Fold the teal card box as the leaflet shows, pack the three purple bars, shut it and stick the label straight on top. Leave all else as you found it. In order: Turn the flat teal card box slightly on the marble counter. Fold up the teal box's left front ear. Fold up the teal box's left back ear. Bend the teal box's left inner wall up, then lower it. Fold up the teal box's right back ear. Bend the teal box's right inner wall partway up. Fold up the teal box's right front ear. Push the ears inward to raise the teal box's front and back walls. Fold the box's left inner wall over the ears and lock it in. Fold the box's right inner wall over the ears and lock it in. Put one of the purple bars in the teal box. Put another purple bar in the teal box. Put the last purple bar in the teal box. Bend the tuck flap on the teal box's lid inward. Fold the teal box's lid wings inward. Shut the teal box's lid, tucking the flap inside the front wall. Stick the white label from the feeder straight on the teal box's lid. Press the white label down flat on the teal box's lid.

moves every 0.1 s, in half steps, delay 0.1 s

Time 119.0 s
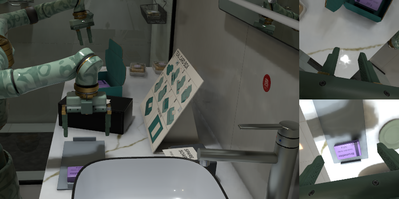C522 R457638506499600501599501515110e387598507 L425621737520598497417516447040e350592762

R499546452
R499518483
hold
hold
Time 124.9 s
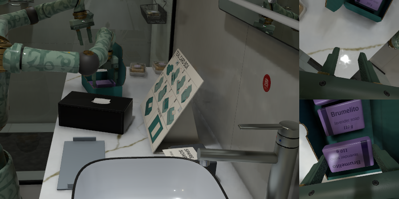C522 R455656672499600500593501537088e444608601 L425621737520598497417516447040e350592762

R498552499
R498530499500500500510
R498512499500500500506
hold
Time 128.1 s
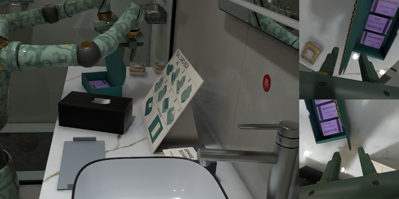C522 R479617656488595529593500537036e447592586 L458615707518598507409519463035e384583729

L498498499
hold
L498498499500500500478
hold
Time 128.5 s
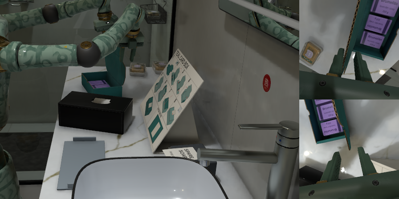C522 R479617656488595529593500537036e447592586 L458615707517598507409519463003e384583729

hold
hold
L496502499506500487500
L490508497516500465500
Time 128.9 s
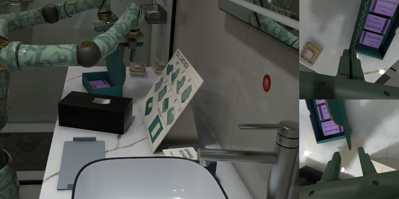C522 R479617656488595529593500537036e447592586 L457615707521598508410522463003e383583730

L487512496521498450500
L488514497522500446500e462548560
L492516500522500446500e468552547
L494518500522500446500e470554539
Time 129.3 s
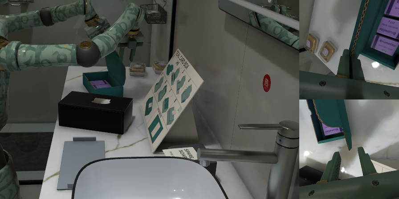C522 R479617656488595529593500537036e447592586 L455616706556579524427561470003e375591743

L494518500521500448500
L494520500521500448500
L496520501521500450500
L498520501521500450500
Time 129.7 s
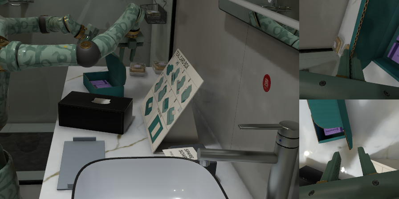C522 R479617656488595529593500537036e447592586 L453617705583544534459590483003e370603748

L499522502521500450500
L499520502520500454500e489546501
L499522504520498452500e493540496
L501522504520498452500
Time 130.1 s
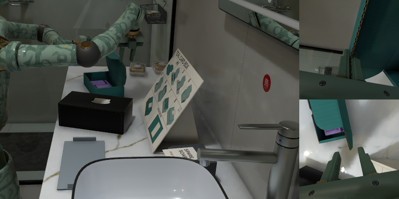C522 R479617656488595529593500537036e447592586 L453620705593500537500600500003e368614748

L499518504516498465500
L499514504506498485500
L501508504494498513500
L500502506483498543500e500474508
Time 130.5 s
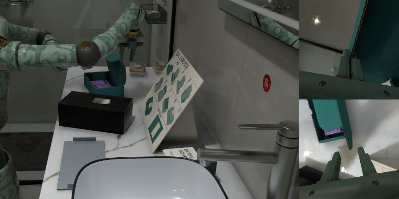C522 R479617656488595529593500537036e447592586 L453621705592485537514599506003e367617747

L500496506476498560500
L503494505473498565500e509454505
L503494505473500563500
L503492505475500564500
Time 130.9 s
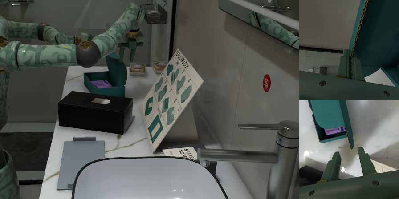C522 R479617656488595529593500537036e447592586 L453618705587534536469594487003e369607748

L501492502479500550518
hold
hold
L498498499500502500500
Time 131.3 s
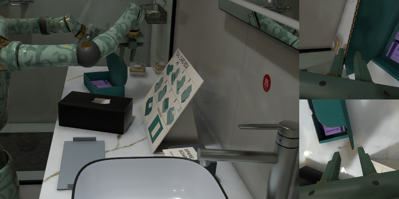C522 R479617656488595529593500537036e447592586 L454617706577556532449583479021e371601747

L498498499500500500519
L498498499500500500500
hold
hold
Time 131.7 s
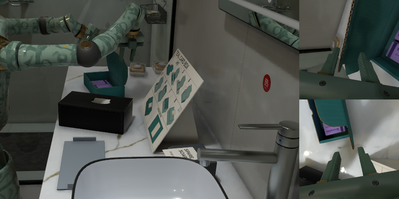C522 R479617656488595529593500537036e447592586 L454617706577556531448583479040e371601747

L487482496495500511500e502472501
L463452485487500530500e505432497
L449440498480502542500e493424504
L447456531470508546500e471450523
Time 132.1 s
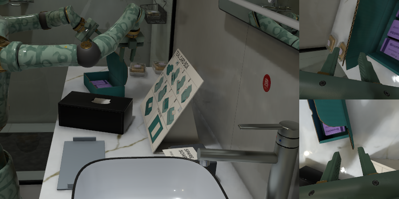C522 R479617656488595529593500537036e447592586 L448609705565571526434570473040e371591747

L454478564462510545497e456480537
L461492578460512545500e456496537
L478504577461512543500
L503522568461510543500
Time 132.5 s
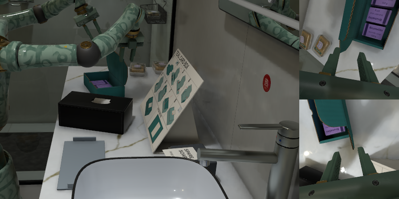C522 R479617656488595529593500537036e447592586 L440607720538592497413535464037e363588754

L528538554464506539500
L546548542470502533500
L546546530476500526500
L527530514487500515500
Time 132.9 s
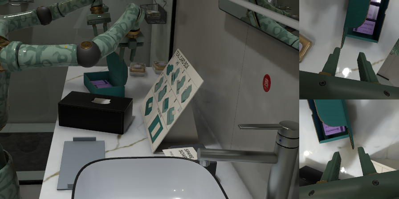C522 R479617656488595529593500537036e447592586 L448616730513595473407502463037e372589746

hold
hold
hold
R502522509 L504522495501498498500
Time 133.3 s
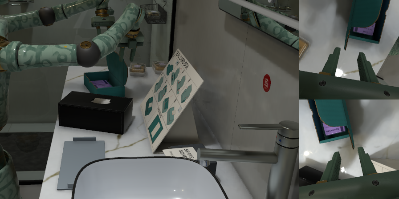C522 R479617656488595529593500537036e447592586 L449618730511595472407500462037e374589744

R503546518501500498497 L509546490501496496497
R502554523 L511554491501496496500
R502548521501500496500 L509548490501496498500
R501530511 L504528493
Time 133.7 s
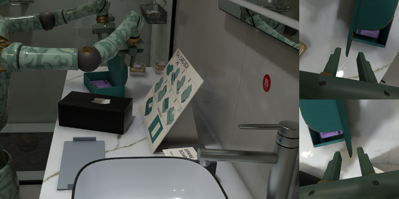C522 R480628661489595529593499537033e447599589 L451628728514595472408502460034e374596745

L501510496
R498498499
hold
R498498499500500500467 L498498499501500498466
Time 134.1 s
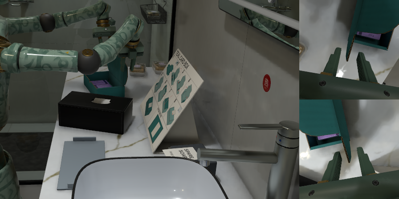C522 R480629661490595529593498537033e447600589 L451630728514595472409502460034e374597745

hold
hold
hold
hold
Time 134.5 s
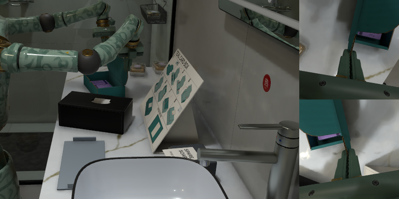C522 R480629661490595529593498537002e447600589 L451630728515595473409503459002e373597745

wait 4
L499498498500500500500
hold
hold
R490498497502522501500 L491500495501478498500
R483500495502546499500 L484500491501454498500
R478502496502556499500 L481502486499446496500
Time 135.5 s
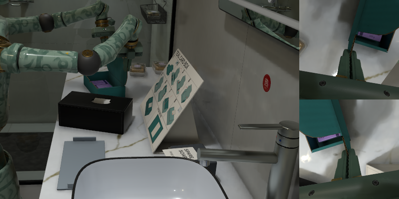C522 R478629660496595531598497521002e447600584 L450630727520595476417504445002e370598749

R478502498502554499500 L483504487499446496500
R479502500502554499500 L485504485497446497500
R479502502502556501500 L488504484497446497500
R480502503504556501500 L488504484497446497500
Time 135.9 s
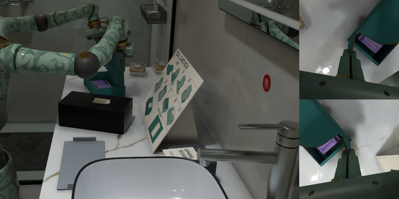C522 R474629660512594533598495479002e447600577 L447630724532594486446506416002e363598754

R480502505504554501500 L490504483497446497500
R481502507504554501500 L492504483497446497500
R481502507504554499500 L494504484497446497500
R483504510504554499500 L495506482495446494500
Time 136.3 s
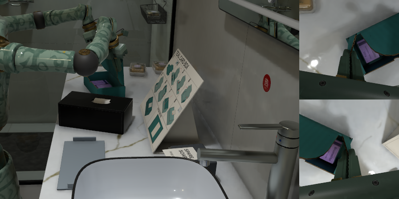C522 R470630661526592528581495441002e447596577 L445630720539592499485505401002e362596756

R483504510507554498500 L495506482496446493500
R482504511509554496500e501486525 L497508482496446491500
R482506511510552495500 L497508482497448489500
R480510511513548489500 L492512483497450482500
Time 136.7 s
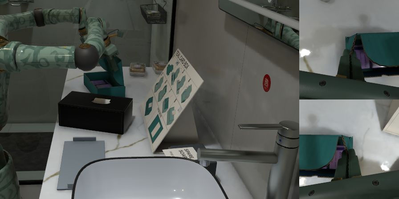C522 R466631663540589521550498414002e447592581 L444631716544589514525503403002e364592754

R477514506518544482500 L490518485499456475500
R475522501521530471500 L483526487506470464500
R474528495520516460500 L478532490512484458500
R476534491519504456500 L475538493517494455500
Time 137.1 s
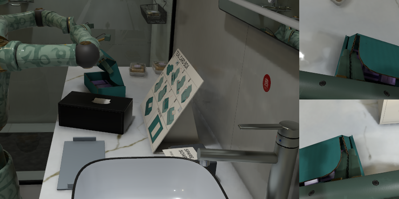C522 R461635664564573523529504404002e447593583 L440635712562572529546496411002e363594755

R478538489516498453500 L476540495521500456500
R481540488514496450500 L478542498523504455500
R482536491514496452500 L482538499522506459510
R489522495508498471500 L487522501517506476500
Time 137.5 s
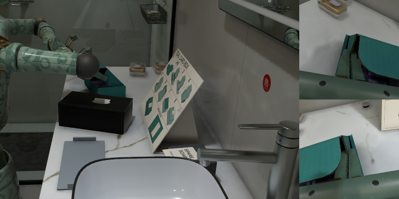C522 R457643662585542532534504406002e447605584 L435644711583541536542496409002e360609756

R497506497503500488500 L493506502512506493528
L497498503508504502500
L494496500
L466488488499500504500
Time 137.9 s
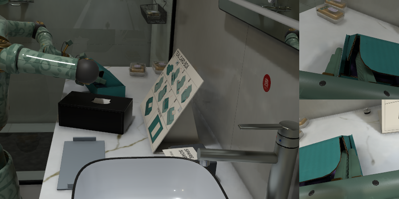C522 R456644661586538533535504406002e446607584 L434644711586537536539500408030e358610756

L440480485495500511495e485494510
L450482515487502530500
L475488549478504548496
L493486554469506556500
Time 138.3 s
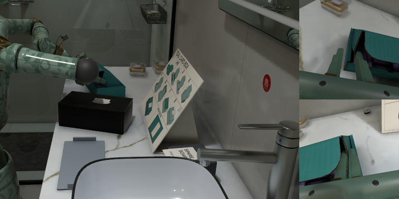C522 R456644661586538533534504406002e446607584 L425641714576557530537499407021e350602762

L504472543464510554495
L520456518459514547500
L534446499453516541496
L544444484450516538500
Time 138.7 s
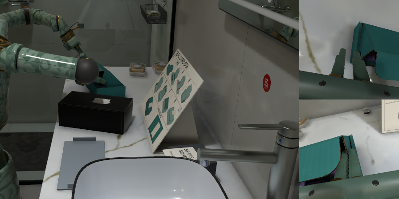C522 R456644661586538533534504406002e446607584 L429633720551586502532483407012e345591764

L552452471450516536496
L562476449456512531500
L572502431460508524494
L577522422466504517500
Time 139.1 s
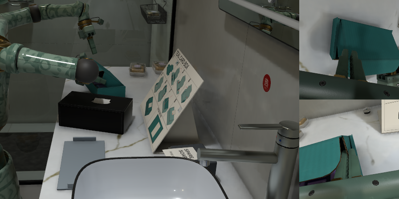C522 R456644661586538533534504406002e446607584 L442628710529590468530459414000e361589756

L572530423471502514500
L556532429478502510500
L535534437486502506500
L511534449493500502500
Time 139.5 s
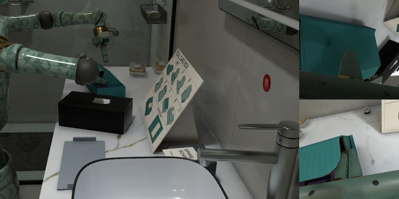C522 R456644661586538533534504406002e446607584 L455634694521585452532448421000e375595743

L497530462
L493518479
L495506494
hold
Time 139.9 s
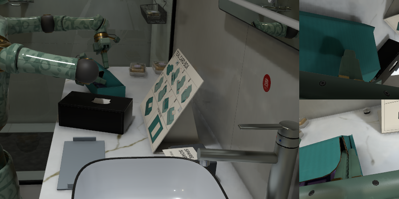C522 R456644661586538533534504406002e446607584 L455638690521585452532447422000e376598742

R500498500500500500500 L497504497499500502500
hold
hold
R501498498496496499510
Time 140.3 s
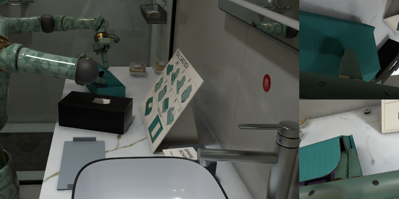C522 R456644661586538533534504406002e446607584 L455638690521585451533447422000e376598742

R501496498493494496528 L498504499
R499498498495496496500
R495498496498498499500
R470490487499500502500
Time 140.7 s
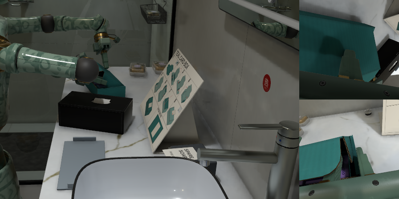C522 R456644661586538535537500407030e446606583 L455638690521585451533447422000e376598742

R449480475498500508496
R465484461490498526500
R499492452483498545497
R514496452480498557500
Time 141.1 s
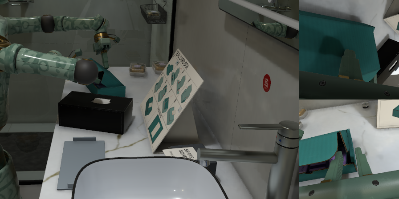C522 R450641653577555532538501408023e446603575 L455638690521585451533447422000e376598742

R512496460481496559496
R491494481487492559500
R466492501495490561496
R446488515501490561500
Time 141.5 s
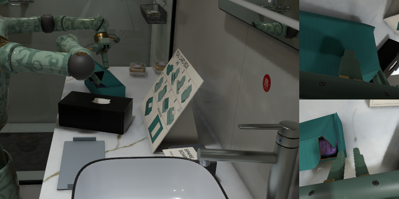C522 R448640649543586529541510409015e445596564 L455638690521585451533447422000e376598742

R435486525503490561495
R432486532505490562500
R436488542506492560500
R444490563509494557500
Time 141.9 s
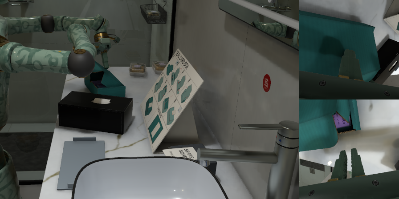C522 R434637656500594534538531413010e445595567 L455638690521585451533447422000e376598742

R455492583512498553490e510536565
R464494596513500549500
R473496594511502541500
R483498558508502523500
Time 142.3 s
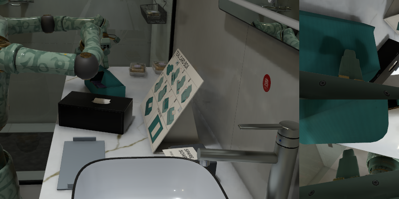C522 R427635675466585541523550416000e447602582 L455638690521585451533447422000e376598742

hold
R500502500502500501500
R500500500500500500500
hold
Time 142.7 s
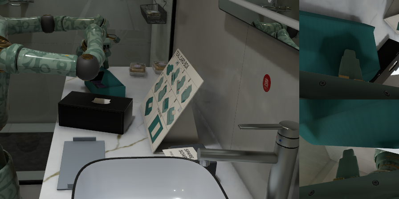C522 R426635678463583543521552417000e447603584 L455638690521585451533447422000e376598742

R500500500
R512502503
R523504509 L498506499
R526510510501500496500
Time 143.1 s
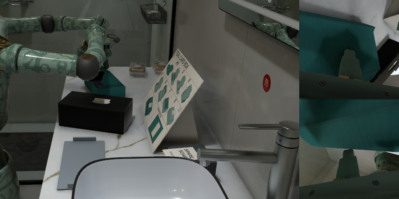C522 R428636679463583542521552417000e447604585 L455638690521585451533447422000e376598742

R523518509502500492500
R521526508506500485500 L498508499
R521530508510502478500
R523528509513502470500
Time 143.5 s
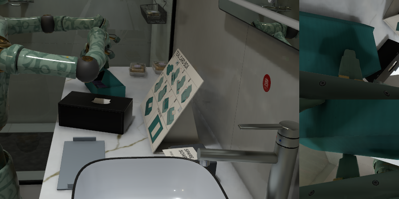C522 R432641680471584546526553419000e446607584 L455638690521585451533447422000e376598742

R526524510512502466500 L494510498
R530520511514502467500 L494510498
R532518511514500467500 L494512498
R536510512514500467500
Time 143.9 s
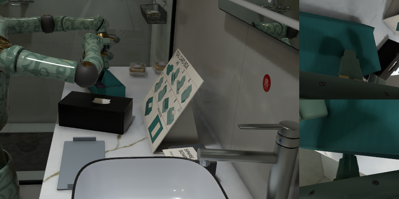C522 R437646682491584554539553424000e446611582 L455638690522585451533447422000e376598742

R534500512513502468500 L494512498
R517492505508502479500 L492516498
R499490498 L489524495
R491490495 L485526494
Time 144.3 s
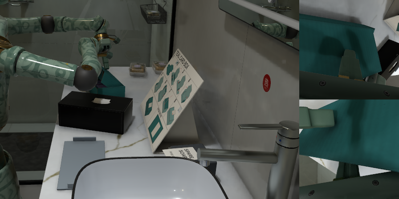C522 R441647683503581558546550427000e445612581 L455639689522584451533446422000e375599743

R489492495 L485526496
R491494495 L487524494
R492494498 L489524495
R496496499501500498500
